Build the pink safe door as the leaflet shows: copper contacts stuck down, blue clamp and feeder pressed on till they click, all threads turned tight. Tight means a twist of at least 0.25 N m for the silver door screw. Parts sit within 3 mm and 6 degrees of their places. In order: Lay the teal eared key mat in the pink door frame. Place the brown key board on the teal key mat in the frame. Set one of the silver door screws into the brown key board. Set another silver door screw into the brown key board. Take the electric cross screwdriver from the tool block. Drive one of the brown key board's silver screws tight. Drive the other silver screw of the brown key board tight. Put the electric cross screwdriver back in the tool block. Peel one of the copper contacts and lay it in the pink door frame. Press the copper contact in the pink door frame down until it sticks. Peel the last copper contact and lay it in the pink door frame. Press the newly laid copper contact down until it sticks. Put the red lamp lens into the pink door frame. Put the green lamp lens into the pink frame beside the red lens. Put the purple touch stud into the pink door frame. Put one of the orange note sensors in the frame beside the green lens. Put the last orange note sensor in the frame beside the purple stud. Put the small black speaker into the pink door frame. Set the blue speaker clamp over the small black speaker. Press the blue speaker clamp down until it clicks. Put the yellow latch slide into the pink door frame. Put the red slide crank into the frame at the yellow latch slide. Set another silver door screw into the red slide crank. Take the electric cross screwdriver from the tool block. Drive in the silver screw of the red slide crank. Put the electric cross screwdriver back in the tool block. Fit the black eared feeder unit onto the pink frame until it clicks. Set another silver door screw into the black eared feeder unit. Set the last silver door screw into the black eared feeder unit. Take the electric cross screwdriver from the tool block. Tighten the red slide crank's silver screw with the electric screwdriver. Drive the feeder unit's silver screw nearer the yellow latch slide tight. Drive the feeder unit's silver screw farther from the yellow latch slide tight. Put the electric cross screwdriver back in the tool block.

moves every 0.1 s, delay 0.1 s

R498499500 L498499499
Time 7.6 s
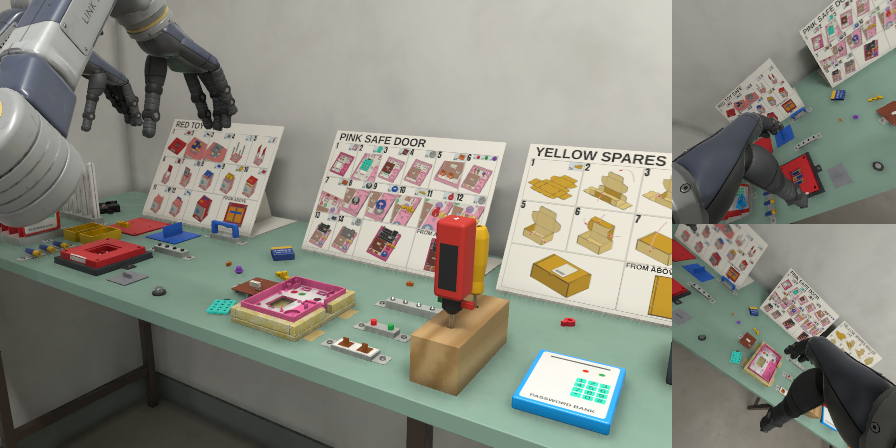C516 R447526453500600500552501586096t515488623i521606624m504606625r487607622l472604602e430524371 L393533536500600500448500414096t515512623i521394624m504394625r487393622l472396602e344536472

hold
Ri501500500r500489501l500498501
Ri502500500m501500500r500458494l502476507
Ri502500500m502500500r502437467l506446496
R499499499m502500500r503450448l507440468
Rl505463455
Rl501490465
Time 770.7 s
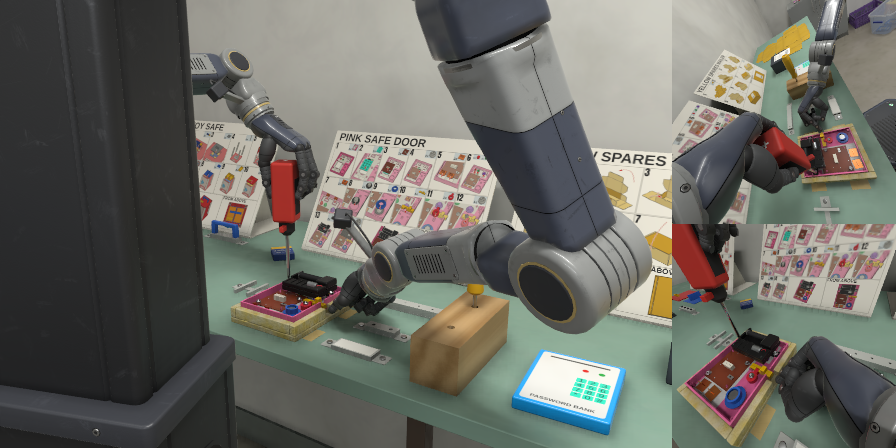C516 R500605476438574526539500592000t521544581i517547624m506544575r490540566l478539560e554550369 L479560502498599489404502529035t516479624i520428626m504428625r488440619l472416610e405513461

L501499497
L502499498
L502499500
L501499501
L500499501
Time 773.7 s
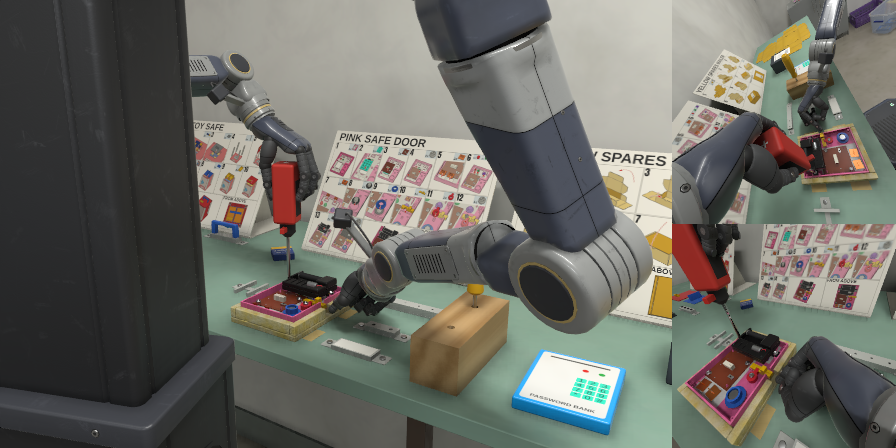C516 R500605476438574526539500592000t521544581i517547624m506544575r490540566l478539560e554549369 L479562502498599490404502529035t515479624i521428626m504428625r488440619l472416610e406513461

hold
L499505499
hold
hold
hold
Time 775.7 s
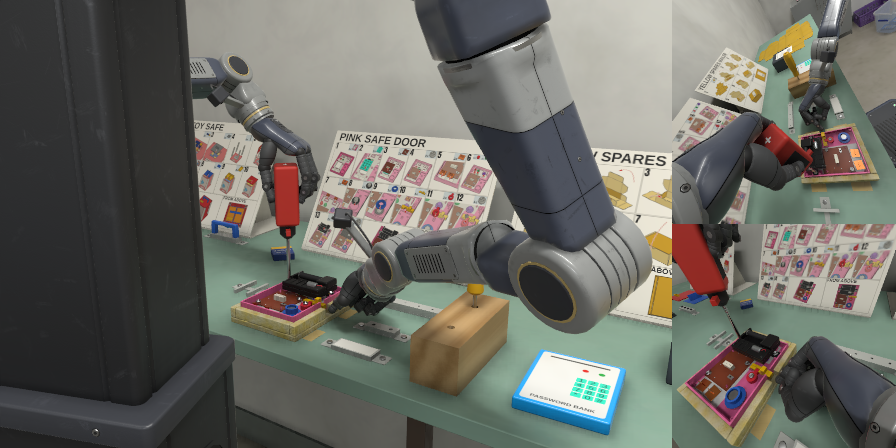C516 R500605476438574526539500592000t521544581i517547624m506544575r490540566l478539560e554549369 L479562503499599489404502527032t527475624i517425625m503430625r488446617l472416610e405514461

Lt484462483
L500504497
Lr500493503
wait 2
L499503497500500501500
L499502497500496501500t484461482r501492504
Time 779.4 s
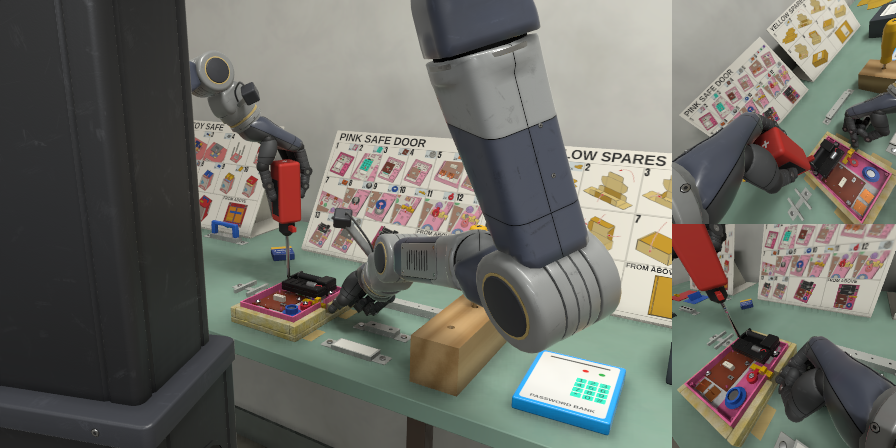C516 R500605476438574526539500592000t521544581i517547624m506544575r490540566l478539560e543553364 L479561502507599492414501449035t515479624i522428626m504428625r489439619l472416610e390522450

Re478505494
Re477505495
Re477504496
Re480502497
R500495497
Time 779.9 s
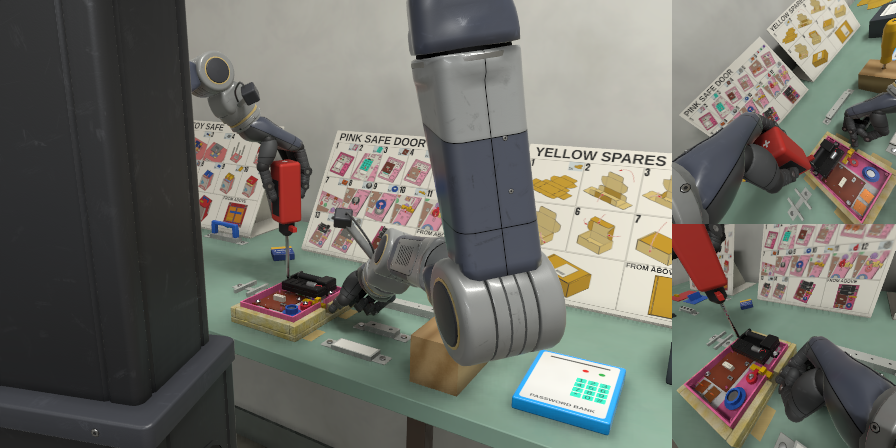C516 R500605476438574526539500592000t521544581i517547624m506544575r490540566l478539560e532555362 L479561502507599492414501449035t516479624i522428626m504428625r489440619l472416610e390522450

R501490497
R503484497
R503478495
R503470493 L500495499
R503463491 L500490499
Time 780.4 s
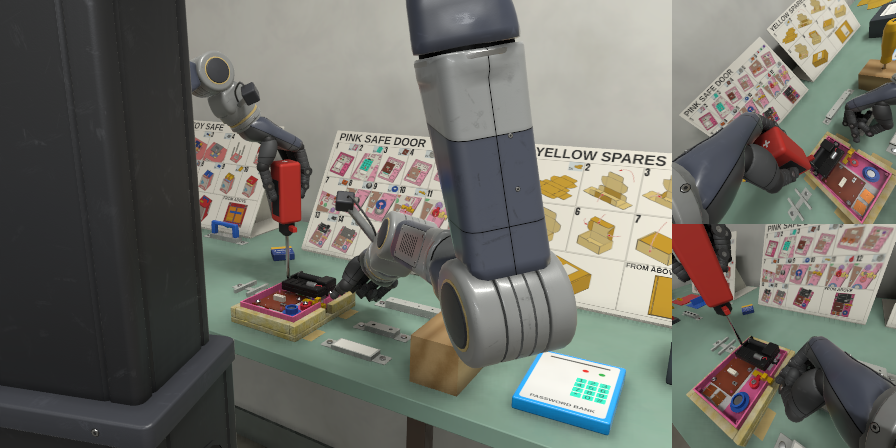C516 R501595475438574526539500592000t521544581i517547624m506544575r490540566l478539560e537554360 L479560502507599492414501449035t516479624i522428626m504428625r489440619l472416610e390522450

R507458489499499498500e509498494 L500479498e498489507
R512456487499498497500e507498495 L503471496e498485510
R519456486498498495500 L512472486500498500500e502488509
R525456484497497493500 L524479473500496500500e507494508
R527455483497496492500 L532487465500494500500e513499508
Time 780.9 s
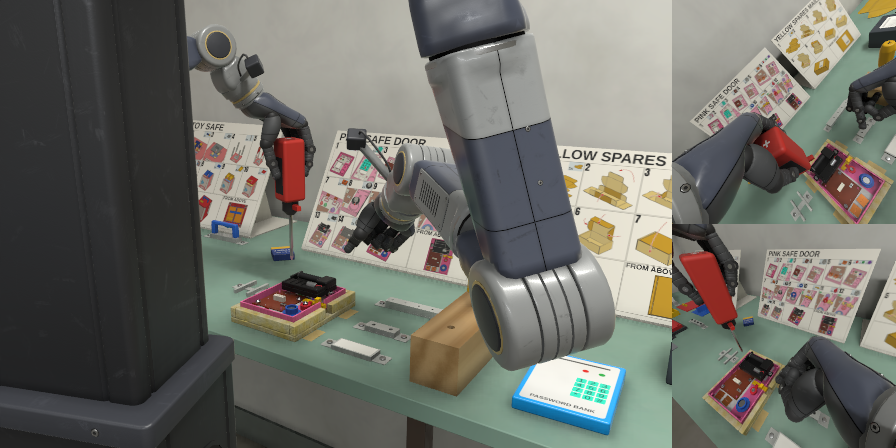C516 R511570467445581521536500593000t521544581i517547624m506544575r490540566l478539560e542553357 L486548495507599492416501445035t516479624i522428626m504428625r489440619l472416610e390517453

R528456483497495492500e504500510 L535492462500493500500e518501508
R528457483497495492500e517496515 L535495460500494500500e522502509
R529458483497496491500e534490516 L535496460500494500500e526502510
R531460481497496491500 L535495460500494500500e531501510
R535465479497495491500 L535495460500494500500m500513496e536500510
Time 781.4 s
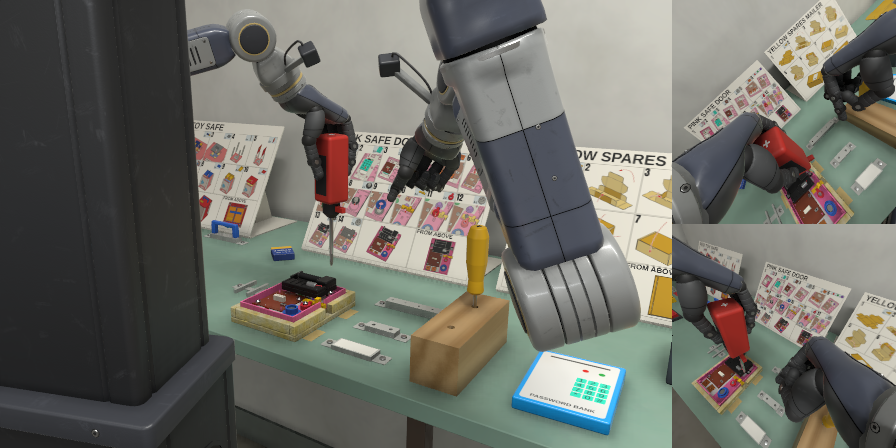C516 R528548458458590513529500596000t521544581i517547624m506544575r490540566l478539560e554549363 L505546474508599493424501436035t516479624i522428626m504428625r489440619l472416610e403518458

R539475477498495491500 L535495461500494500500e540499509
R543484475498496491500 L535495461500494500500e544498508
R545492473498496491500 L535494460500493500500e547497505
R545497473498496491500 L534494460500493500500e549496502
R545499473498496492500 L534494461500494500500e550495498
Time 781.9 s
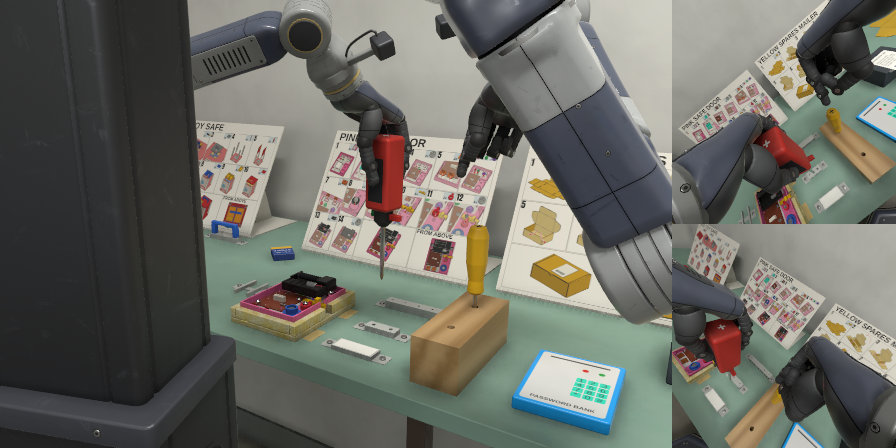C516 R550542445471596507522499598000t521544581i517547624m506544575r490540566l478539560e565542355 L522544455508599494431501427035t516479624i522428626m504428625r489440619l472416610e428517461

R545499474498496492500 L534495461500494500500e551493495
R545499474498496491500 L534495461500494499500e551492490
R545499473498497491500 L532497464500494499500e548493486
R544499473498497491500e499496487 L521505474500496500500e531499487
R544500474498496491500e498498491 L509513486500498500500e513505491
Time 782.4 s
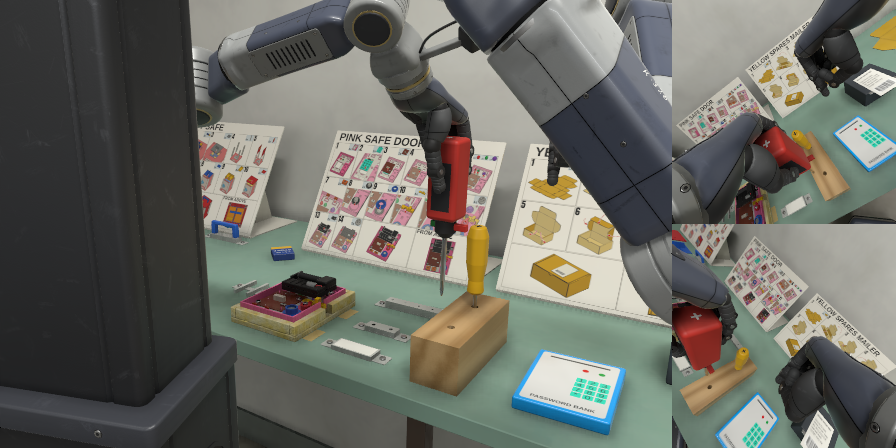C516 R576542431486599503515499599000t521544581i517547624m506544575r490540566l478539560e566538343 L540544436509599495439501421035t516479624i522428626m504428625r489440619l472416610e452514455

R542503475498496491500e494503498 L501514495e502506496
R539507476498496491500e489510506 L499508500e499503499
R526510483499497493500e486514511 L498502500
R513511491499498495500e487512510
R504507496e493507506
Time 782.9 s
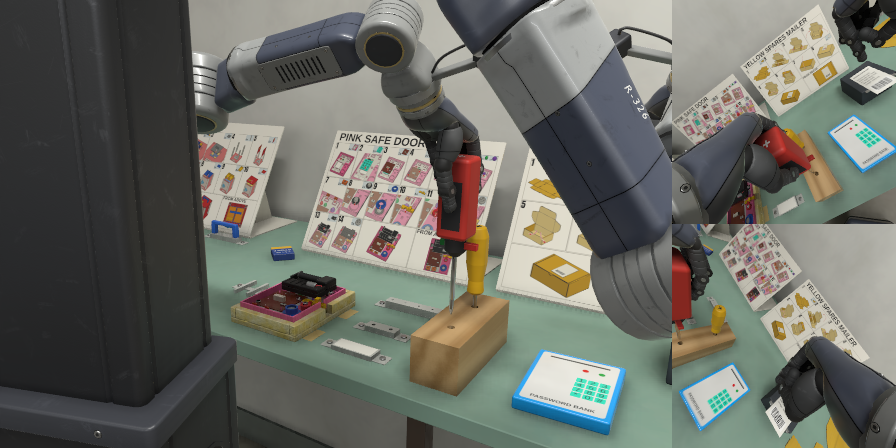C516 R594546420499600500509500600000t521544581i517547624m506544575r490540566l478539560e560543346 L540549435509599495440501420035t516479624i522428626m504428625r489440619l472416610e453516454

hold
hold
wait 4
R498499499 L498499500
hold
R498499500 L498499500
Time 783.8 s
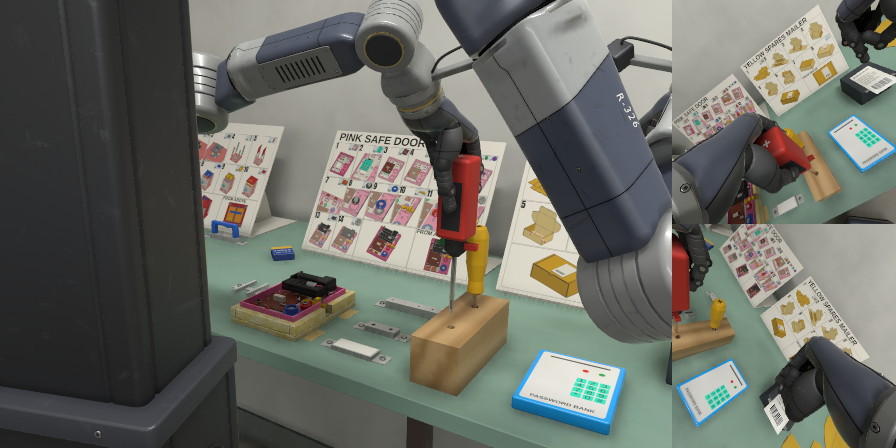C516 R595547420500600500509500600000t521544581i517547624m506544575r490540566l478539560e559543346 L540549435509599495440501420035t516479624i522428626m504428625r489440619l472416610e452516454

hold
R498499499
hold
L498501499
L497503499500501499500
L497505499500502498500
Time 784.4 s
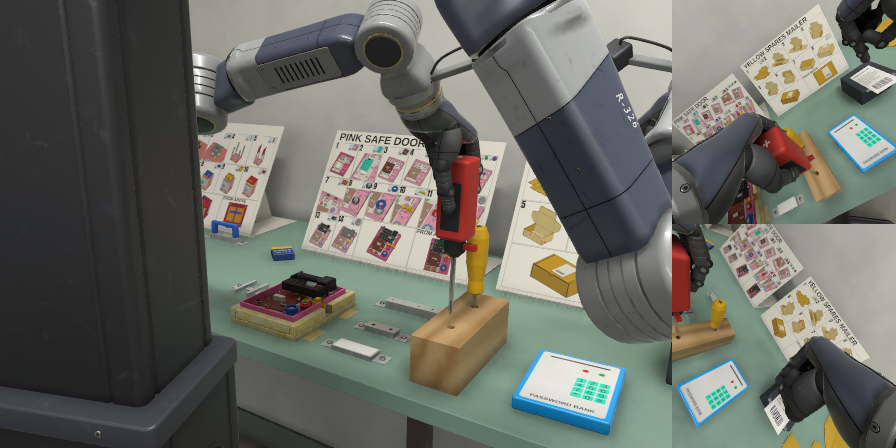C516 R594547420500600500509500600000t521544581i517547624m506544575r490540566l478539560e559543346 L540550435509599494439501420035t516479624i522428626m504428625r489440619l472416610e451517454

L497506499499503498500
L498505499
L499503499
L499502499
L499502499t503458482i498526491r501502500
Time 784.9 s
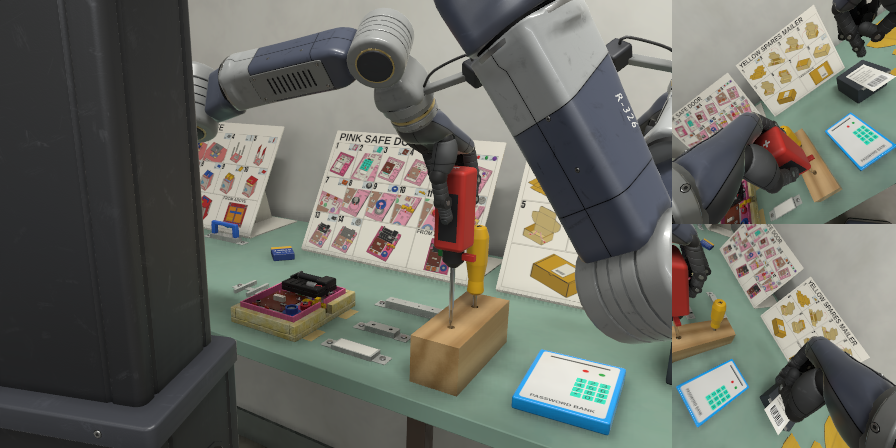C516 R594547420500600500509500600000t521544581i517547624m506544575r490540566l478539560e559543346 L540553435510599493437501422035t516479624i522428626m504428625r489440619l472416610e449519454

L498502500
L498502500
hold
L499500499
hold
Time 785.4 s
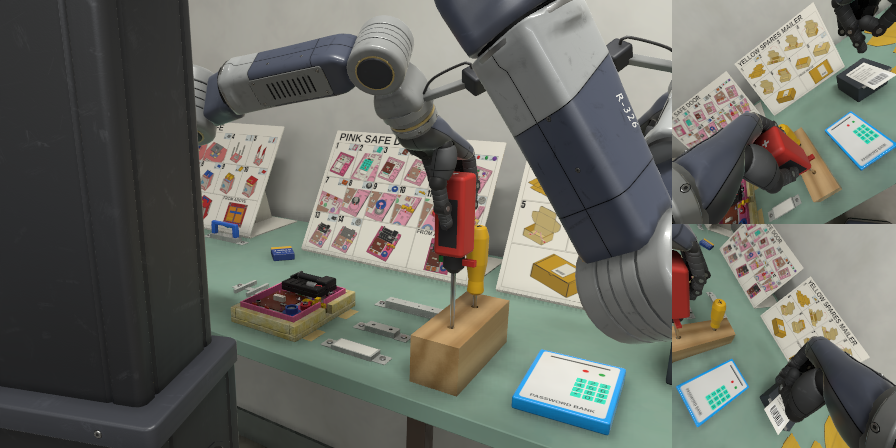C516 R594547420500600500509500600000t521544581i517547624m506544575r490540566l478539560e559543346 L540554435510599493437501422035t516478624i521428626m504428626r489440620l472416610e449520454

hold
hold
L498503499
L498509499
L499514499e497504498
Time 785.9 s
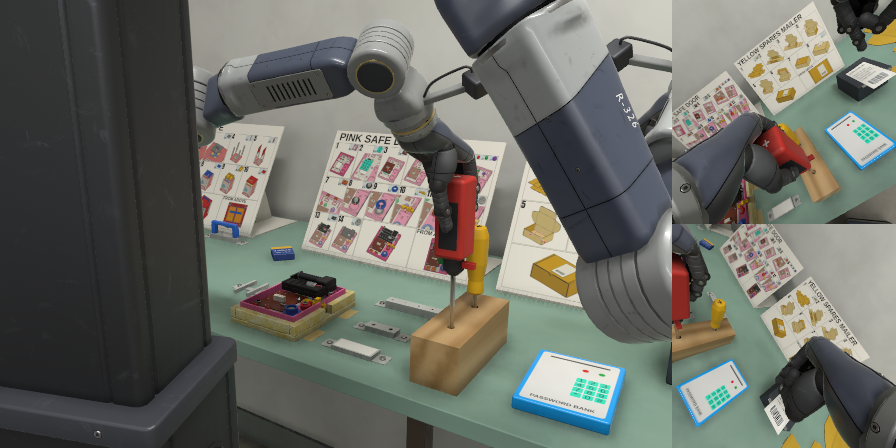C516 R594547420500600500509500600000t521544581i517547624m506544575r490540566l478539560e559543346 L540557435510599493437501422035t516478624i521428626m504428626r489440619l472416610e448521453

L499517499e497504498
L499518499
L498518499
L498514499
L499510499
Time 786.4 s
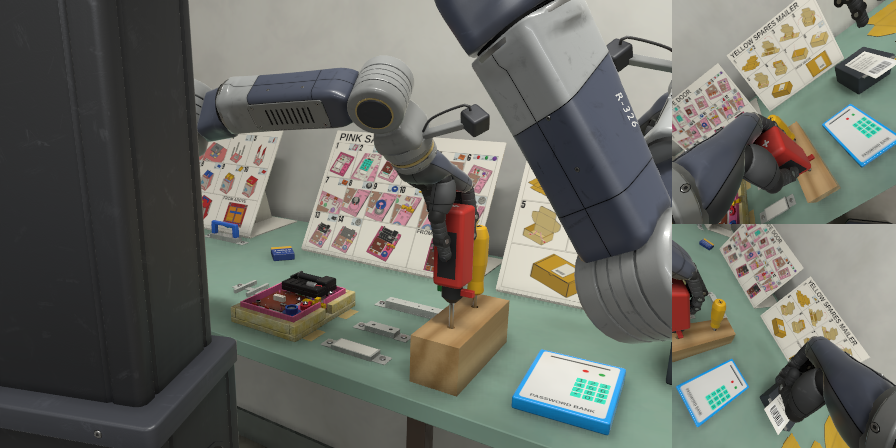C516 R594547420500600500509500600000t521544581i517547624m506544575r490540566l478539560e559543346 L540567435510599493437501422035t516478624i521428626m504428626r489440619l472416610e446524451

L499505499t502458483
L499502499
hold
hold
hold
L498500499
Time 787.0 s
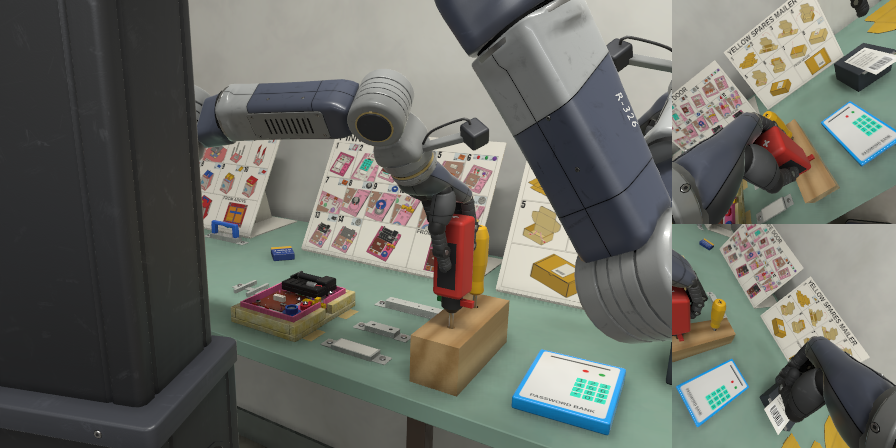C516 R594547420500600500509500600000t521544581i517547624m506544575r490540566l478539560e559543346 L540569435510599493437501422035t516478624i521428626m504428626r489440619l472416610e446525451

L498501499
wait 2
L499500499t500468489i499520494m500510497r500501499
Lt500489498i499507499m500503499r500501500
Lt500501500i500499500m500499500r500499500l500499500
Lt500502500i500498500m500498500r500498500
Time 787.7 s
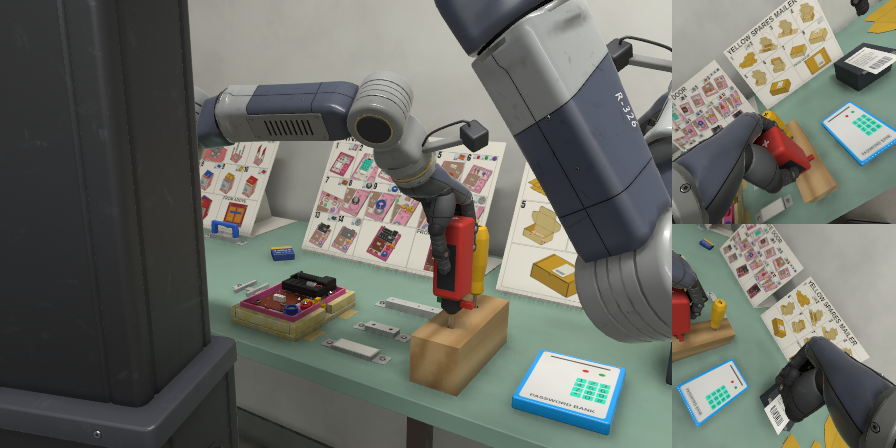C516 R594547420500600500509500600000t521544581i517547624m506544575r490540566l478539560e559543346 L540569435511599493437501422038t516480624i521427626m504427626r488440619l472415610e446525451

Lt500503500i500497500m500497500r500496500
Lt500503500i500496500m500496500r501495501l501498500
Lt500511500i500490500m500489500r500484502l500491497
Lt499510500m500489500r500475502l500490497
Lt499507499i500495499m500493499r499482501l500492497
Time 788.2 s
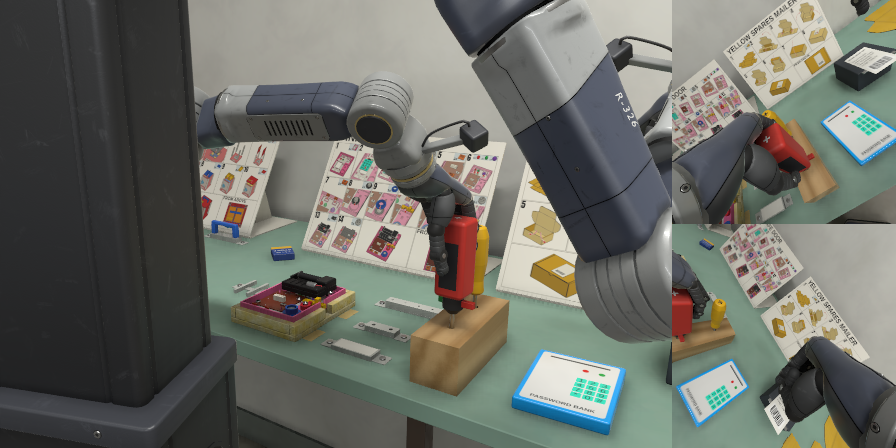C516 R594547420500600500509500600000t521544581i517547624m506544575r490540566l478539560e559543346 L540569435511599493437501422058t516490625i521416626m504416626r488423621l472407608e446525451

Lt499502500m500500499l500498500
Lt499500500m500502500r499500500l500502501
Ll500505502
Lt500499500l500504502
hold
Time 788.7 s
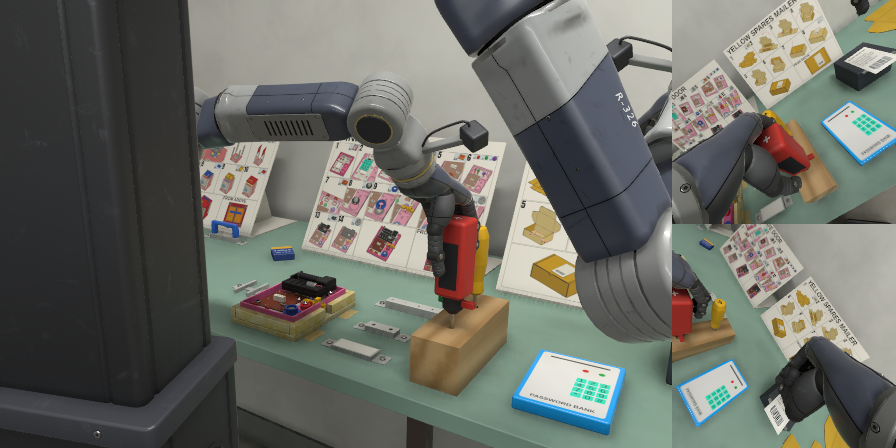C516 R594547420500600500509500600000t521544581i517547624m506544575r490540566l478539560e559543346 L540569435511599493437501422060t515491624i521416625m504416626r487415621l472409609e446525451

Ll500503500
hold
hold
L499491499l500499499
L499481499l500499499e504491505
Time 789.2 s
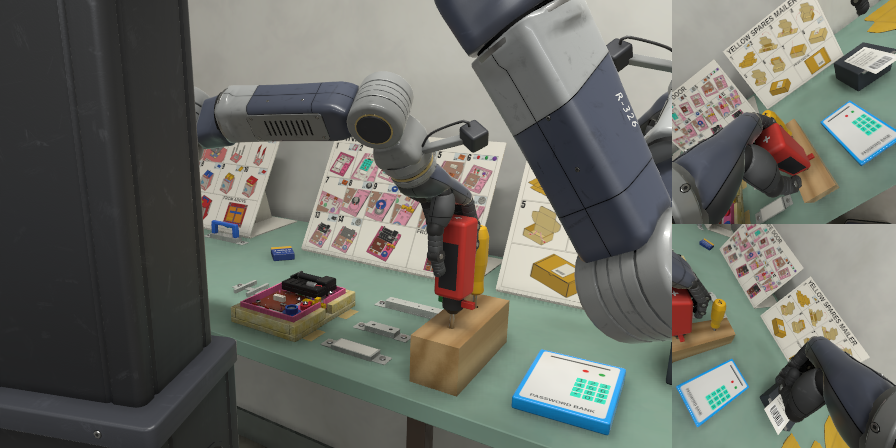C516 R594547420500600500509500600000t521544581i517547624m506544575r490540566l478539560e559543346 L540567435510599493437501422060t515491624i521416625m504416626r487415621l473416610e446525451

L499472500l499497499e506487507
L498468500l499498499e507486507
L498466499l499496499e508486506
L499465499e509485506
L497462500
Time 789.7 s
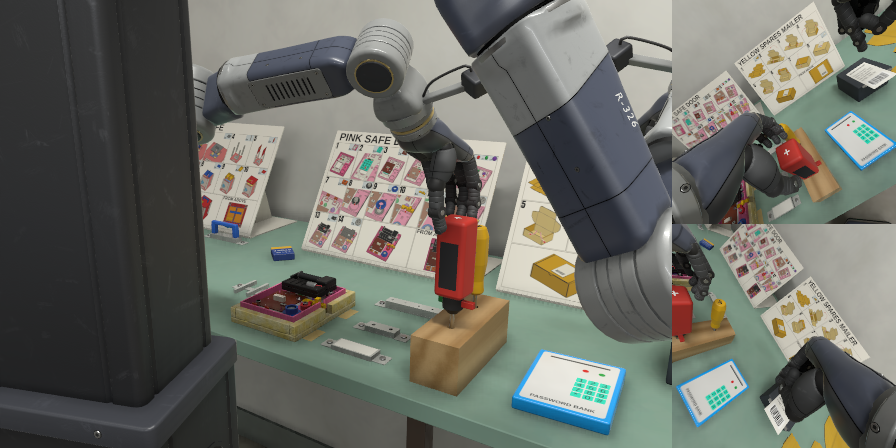C516 R594547420500600500509500600000t521544581i517547624m506544575r490540566l478539560e559543346 L540549435511599493437501422060t515491624i521415625m504416626r487415621l473415610e449518455

L491463501
L473476507501499501500
L456491513502498503500e469501512
L448498516502498503500e459504511
L446500516501499503500e454506508
